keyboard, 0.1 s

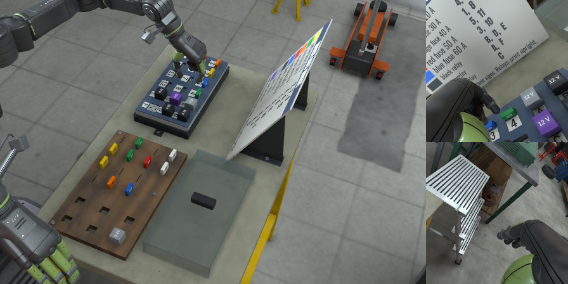R -225 856 495, 0 100 0, 90 0 -45, 96, tips 15 -12 123, 21 106 124, 4 106 125, -13 107 122, -28 104 102. L 8 1052 1215, 0 100 1, -94 -1 35, 25, tips 15 -19 124, 15 -74 125, 6 -44 74, -10 -41 64, -22 -39 59. Camera 1138, 5 73 68, 100 -7 0

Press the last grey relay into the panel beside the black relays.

L> a8 f1 s22 ring 0 1 1
